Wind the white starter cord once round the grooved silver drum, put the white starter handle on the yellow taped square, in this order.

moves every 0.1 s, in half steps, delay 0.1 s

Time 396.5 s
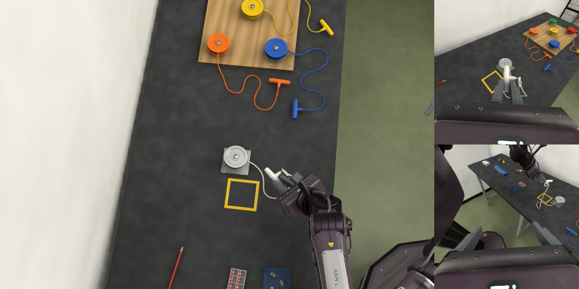C567 R631889423445563445428498569110e742868464 L527916402454564562580500559012e555852286

L445420462500512500500
L444422461
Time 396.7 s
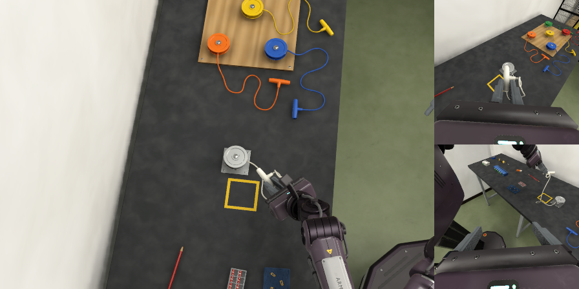C567 R631889423445563445428498569110e742868464 L519905397459564565584500554012e562845279

L443422459
L443422457500494500500
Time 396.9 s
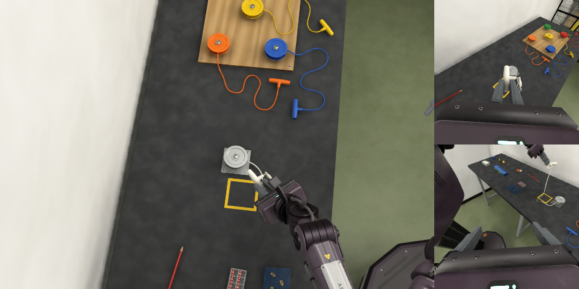C567 R631889423445563445428498569110e742868464 L512897392459564565584500554012e566842277

L443422457500486500500
L440422456500480500500
